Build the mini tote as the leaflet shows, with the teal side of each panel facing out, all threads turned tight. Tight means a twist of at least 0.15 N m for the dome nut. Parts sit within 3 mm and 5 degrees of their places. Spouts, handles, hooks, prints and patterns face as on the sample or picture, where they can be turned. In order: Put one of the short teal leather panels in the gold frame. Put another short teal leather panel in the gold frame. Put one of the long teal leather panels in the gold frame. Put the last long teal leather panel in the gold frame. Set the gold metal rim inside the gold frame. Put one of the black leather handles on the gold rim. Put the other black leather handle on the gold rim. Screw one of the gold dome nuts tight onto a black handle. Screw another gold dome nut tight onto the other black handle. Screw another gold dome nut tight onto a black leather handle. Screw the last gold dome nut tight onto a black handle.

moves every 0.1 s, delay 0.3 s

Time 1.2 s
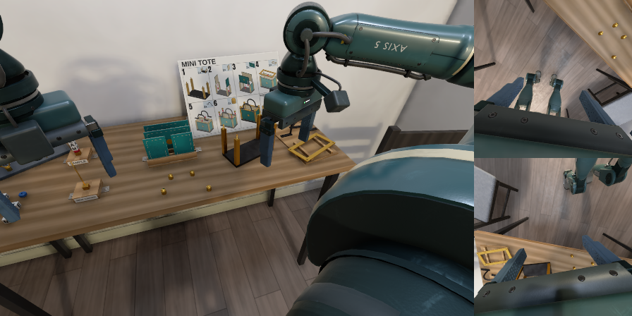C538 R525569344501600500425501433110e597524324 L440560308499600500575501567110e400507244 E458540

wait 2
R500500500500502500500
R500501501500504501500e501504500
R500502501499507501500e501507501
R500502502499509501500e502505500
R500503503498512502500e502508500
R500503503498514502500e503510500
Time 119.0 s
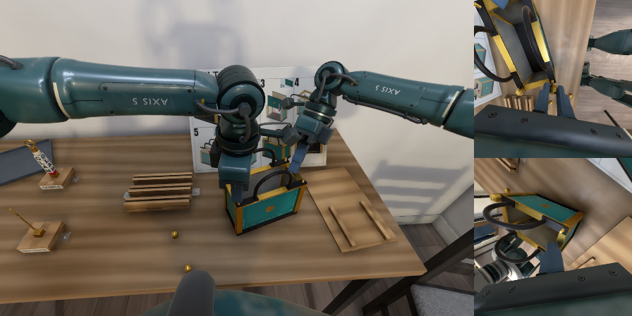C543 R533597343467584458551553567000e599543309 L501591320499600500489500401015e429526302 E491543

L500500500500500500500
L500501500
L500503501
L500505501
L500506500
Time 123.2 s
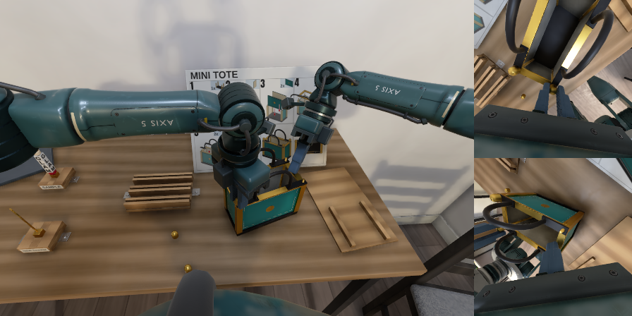C543 R533597343467585458551553567000e599543309 L502596321499600500553501415015e429536302 E491543

hold
L500501501500500500510
L500501501500500500507
hold
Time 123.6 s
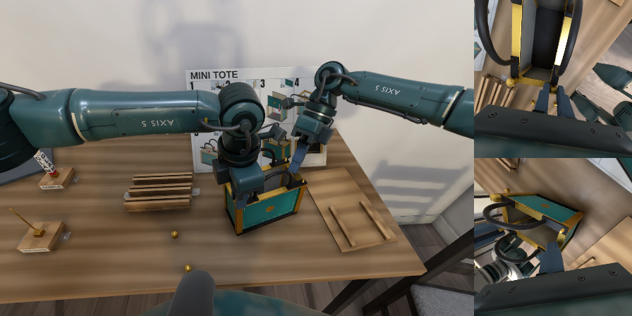C543 R533597343467585458551553567000e599543309 L502596321499600500536500407015e429536302 E491543

hold
L500500500500496500500
L500500500500478500500
L500500500500459500500e501494500
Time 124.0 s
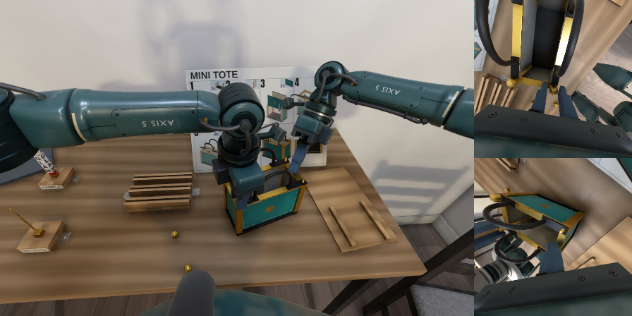C543 R533597343467585458551553567000e599543309 L502597321499600500536500407022e429536302 E491543

Re499498501 L500500500500449500500
L501500500500447500500
L500500500500448500500
L500500500500448500500
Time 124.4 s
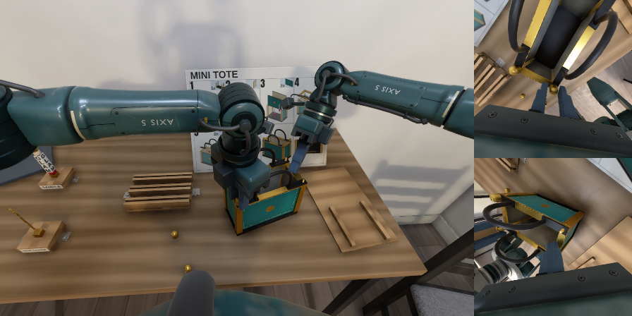C543 R533597343467584458551554567000e599542309 L501596321499600500577501436022e429534302 E491543

L500500500500447500500
L500500500500448500500
L500500500500448500500
L500500500500448500500
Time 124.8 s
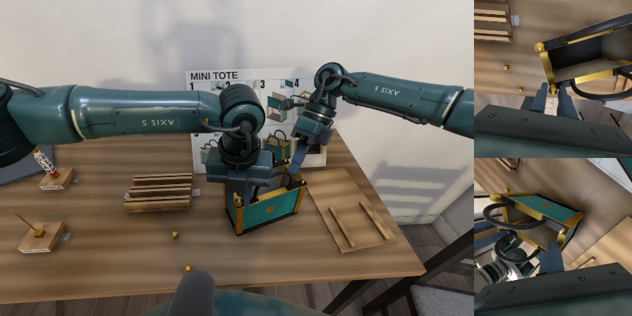C544 R534600341467585458551553567000e600546308 L503600319499600500600501500022e430537300 E491543

L500500501500448500500
L500500501500448500500
L500500500500447500500
L500500500500448500500
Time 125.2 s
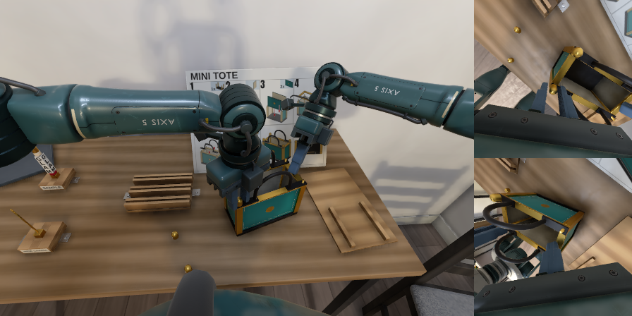C543 R533597343467585458551553567000e599543309 L502597320499600500571501570022e429534302 E491543

L500500500501448500500
L500500501501447500500
L500500501500448500500
L500500501500448500500
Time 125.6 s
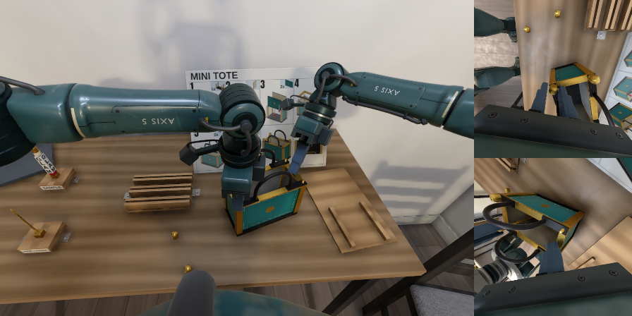C543 R533597343467585458551553567000e599543309 L502597320499600500501500600022e429534302 E491543

L500501500500447500500
L501501500500447500500
L501500500500448500500
L500500500500448500500
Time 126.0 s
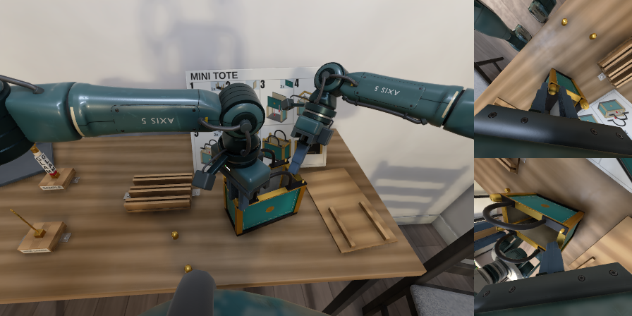C543 R533597343467585458551553567000e599543309 L501597321499600500430499571022e429533302 E491543

L500500500500448500500e499493499
L500500500500447500500
L500500500500448500500
L500500501500448500500
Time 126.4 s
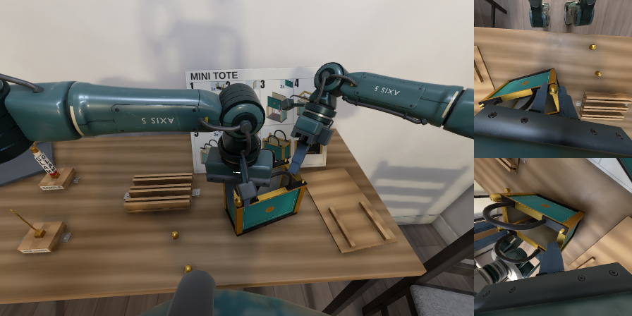C543 R533597343467585458551553567000e599543309 L502597320499600500400499501022e429533302 E491543

L500501500500448500500
L500501500500448500500
L500500500500447500500
L500500501500450500500
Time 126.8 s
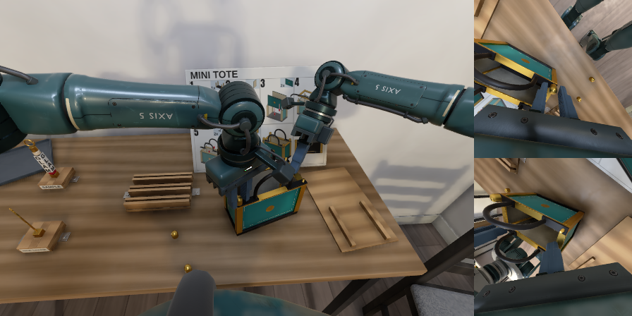C543 R533596343467585458551553567000e599542309 L502596321499600500428500430022e429530302 E491543

L500500501500469500500
L500500500500489500500
hold
hold
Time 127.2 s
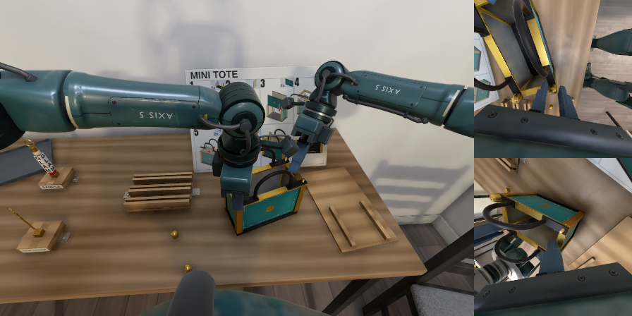C543 R533596343467585458551553567000e599542309 L501596321499600500493500400022e430529302 E491543

L500500501500501500478
hold
hold
hold
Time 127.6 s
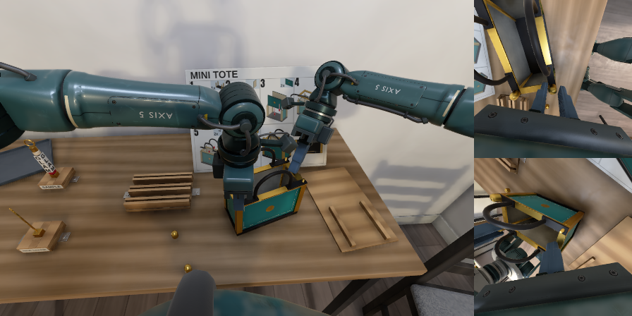C543 R533596343467585458551553567000e599542309 L501596320499600500497500400021e430528302 E491543

L500500500500503500500
L500500500500523500500
L500500500500544500500
L500500500500554500500
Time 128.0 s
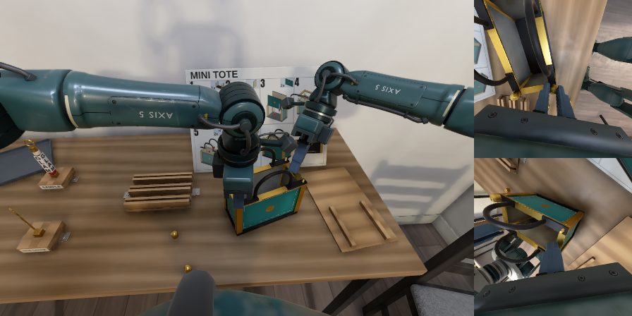C543 R533596343467584458551553567000e599542309 L501596321499600500496500400014e430528302 E491543

L500500500500555500500
L500500500500556501500
L500500500500556501500
L500500500499556500500
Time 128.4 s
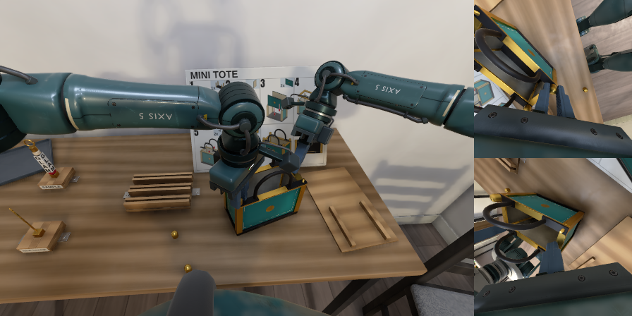C543 R534600342467584458551554567000e600546308 L502599320499600500437500423014e430533302 E491543

L500500500499556500500
L500500500500556500500
L500500500500556500500
L500500500500556500500
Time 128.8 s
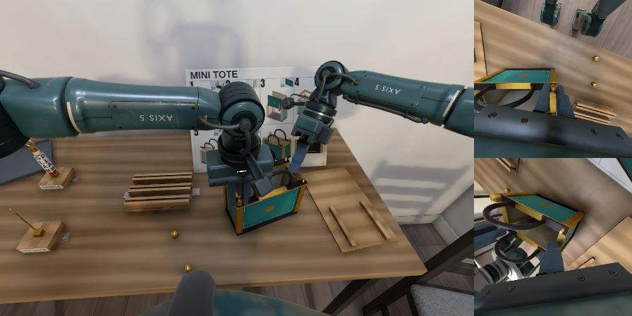C543 R533596342467584458551553567000e599542309 L502596321499600500400499495014e429531302 E491543

L500500500500555500500
L500500500500556500500
L500500500500556500500
L500500500500556500500
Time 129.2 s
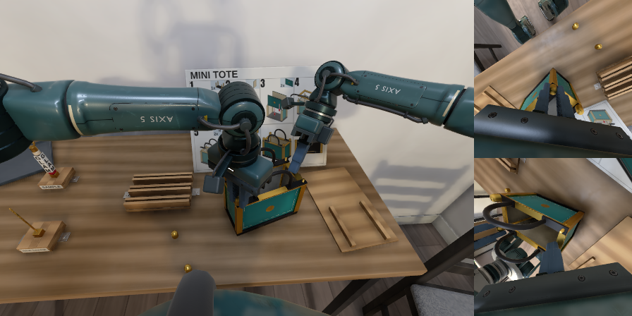C543 R534600342467584458551554567000e600546308 L502599320499600500429500571014e430536302 E491543

L500500500500555500500
L500500501500556500500
L500500501500556500500
L500500501500556500500
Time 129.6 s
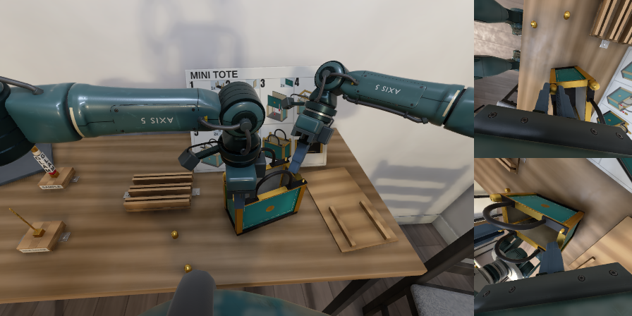C543 R534600342467584458551554567000e600546308 L502599320499600500505500600014e430537302 E491543

L500500501500556500500e500499500
L500501501500556500500
L500501500500556500500
L500500500500555500500
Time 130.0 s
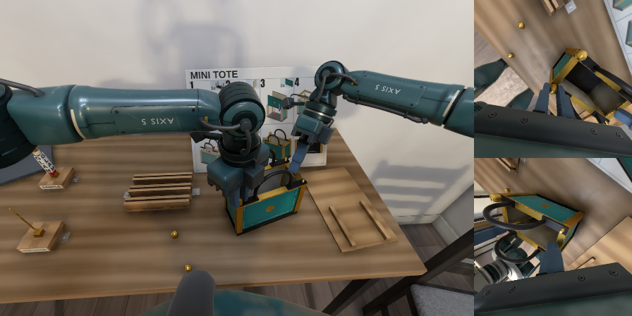C543 R533596343467585458551553567000e599542309 L502596321499600500577501564014e429535302 E491543

L500500500500556500500
L500500500500556500500
L500501500500556500500
L500500500500556500500
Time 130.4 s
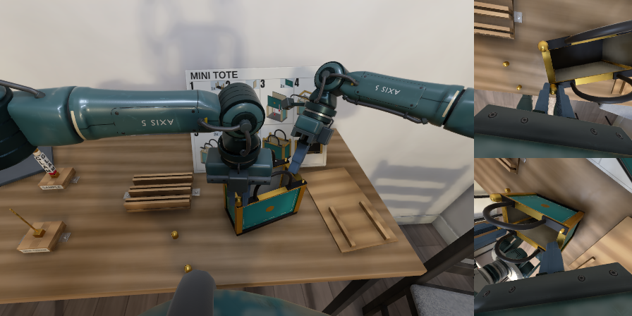C543 R533597343467584458551554567000e599543309 L502597320499600500599501486014e429535302 E491543

L500500500500552500500
L500500500500533500500
hold
hold
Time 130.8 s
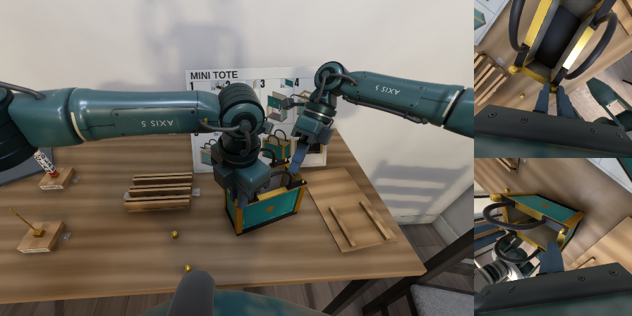C543 R533597343467584458551554567000e599542309 L502597320499600500556501417014e429536302 E491543

hold
L500500500500500500510
L500500500500500500507
hold
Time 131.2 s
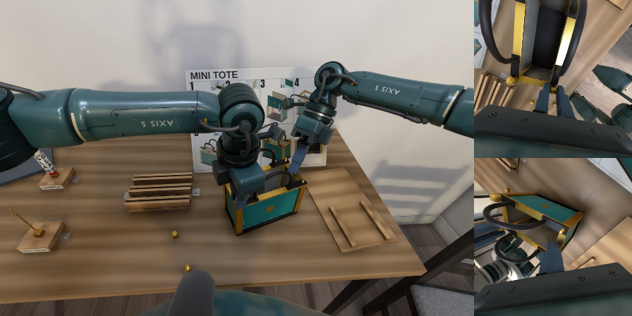C543 R534600342467584458552554567000e600546308 L502600320499600500539501408014e429539302 E491543

hold
L500501501500488500500
L500501501500465500500
L500500501500449500500
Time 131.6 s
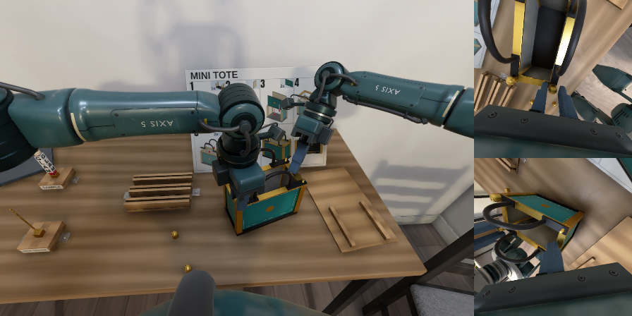C543 R533597343467584458551553567000e599542309 L502597320499600500539501408021e429536302 E491543

L500500500500446500500
L501500500500445500500e501495500
L501500500500444500500
L500500501500445500500
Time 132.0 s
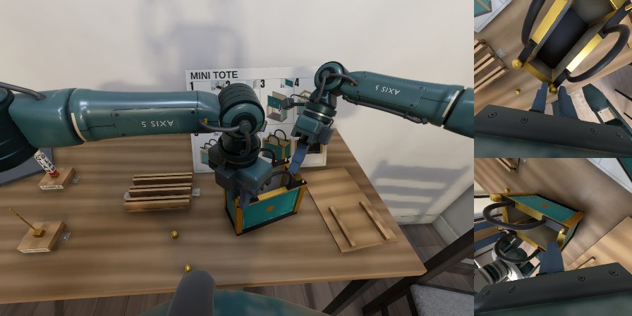C543 R533597343467584458551553567000e599542309 L501597321499600500581501441021e429536302 E491543

L500501500500444500500
L500500500500444500500
L500500500500444500500
L500500501500444500500
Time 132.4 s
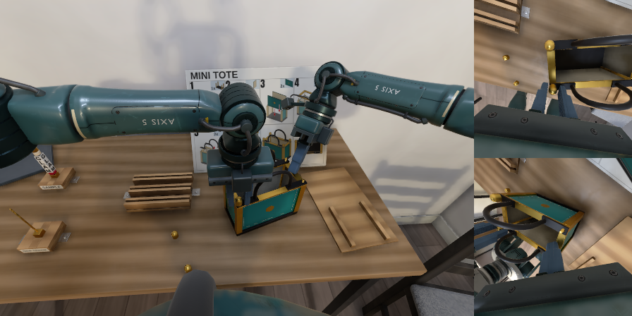C543 R533597343467584458551553567000e599542309 L502597321499600500598501521021e429535302 E491543

L500501501500445500500
L500500500500444500500
L500500500501444500500
L500500500501444500500
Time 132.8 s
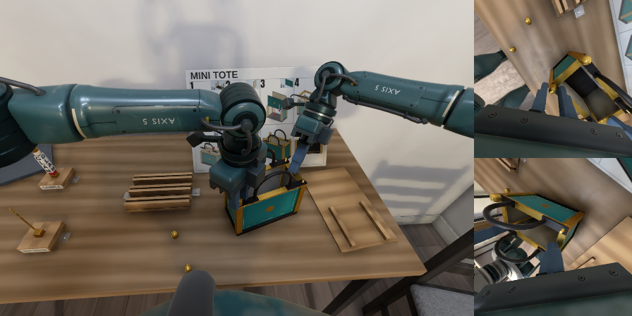C543 R533597343467585458551553567000e599542309 L502597321499600500550501587021e429534302 E491543

L500500500500444500500
L500500500500444500500e501496500
L500500501500445500500
L500500501500445500500
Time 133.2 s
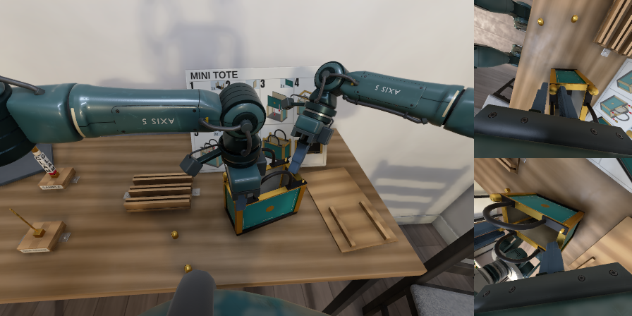C543 R533597343467585458551553567000e599542309 L502597320499600500469500595021e429534302 E491543

L500501500500444500500
L501501500501444500500
L500500500500445500500
L500500500500445500500
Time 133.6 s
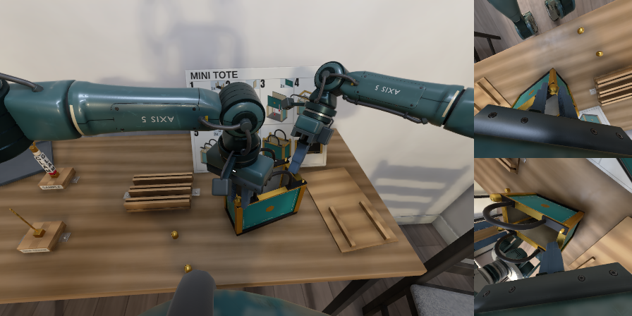C543 R533597343467585458551553567000e599542309 L501597321499600500409499541021e429533302 E491543

L500500501500444500500
L500500500500444500500e502495500
L500500500500444500500
L501500500500444500500
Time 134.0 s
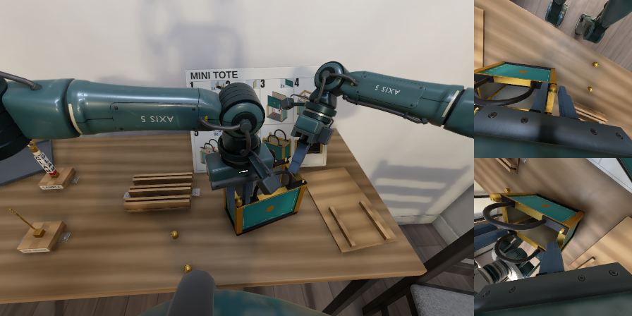C543 R533597343467585458551553567000e599542309 L502597321499600500413499451021e429532302 E491543

L500500500500444500500
L500500501500456500500
L500501501500479500500
hold
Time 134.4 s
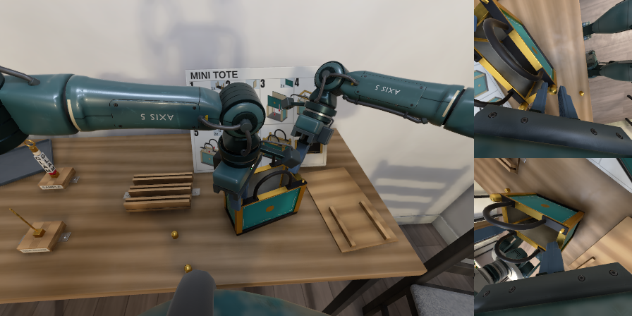C543 R533597343467584458551553567000e599542309 L502596321499600500468500405021e430530302 E491543

L500500500
hold
L500500500500500500479
hold
hold
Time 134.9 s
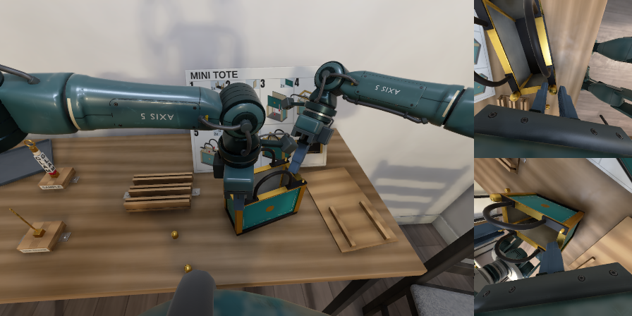C543 R533597343467585458551553567000e599542309 L502597321499600500496500400021e430529302 E491543

hold
L500500500500513500500
L500500500500535500500
L500500500500550500500
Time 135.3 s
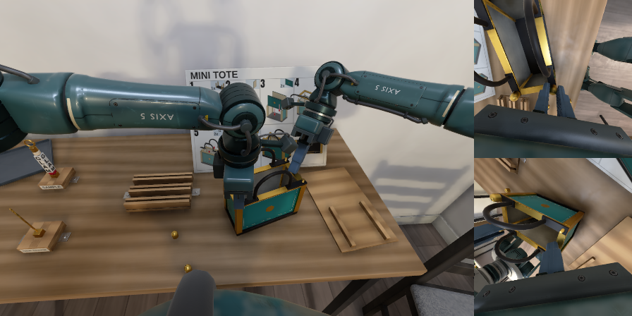C543 R533597343467584458551553567000e599542309 L502596321499600500496500400015e430529302 E491543

L500500501500554500500
L500500501500555500500
L500500501500556500500
L500500501500556500500
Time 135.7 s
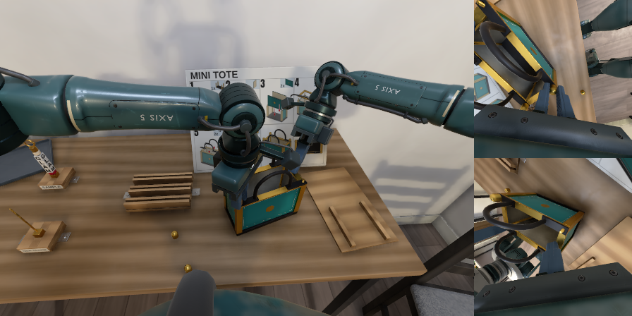C543 R533597343467584458551553567000e599542309 L502596320499600500445500416015e429530302 E491543

L500500501500556500500
L500500501500556501500
L501500501500555501500
L501500501500556500500
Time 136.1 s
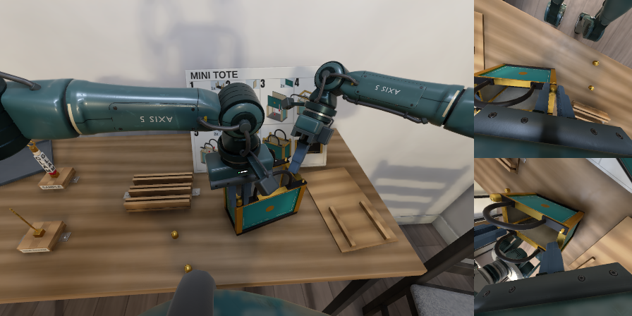C543 R533597343467585458551553567000e599542309 L502597320500600500401500485015e429532302 E491543

L501501501500556500500
L501501501500556500500
L501500501500556500500
L501500500500556500500
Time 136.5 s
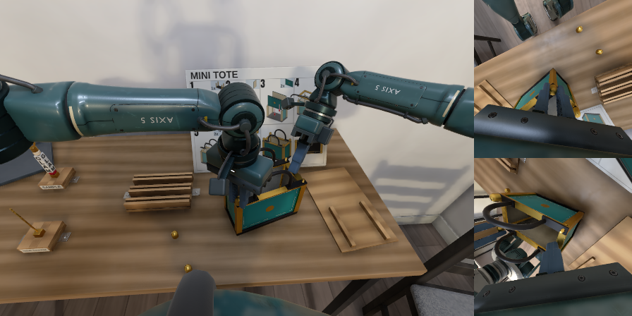C543 R533597343467585458551553567000e599542309 L501597321499600500422499563015e429533302 E491543

L501500500500556500500
L501500500500556500500
L501500500500556500500
L501500500500556500500
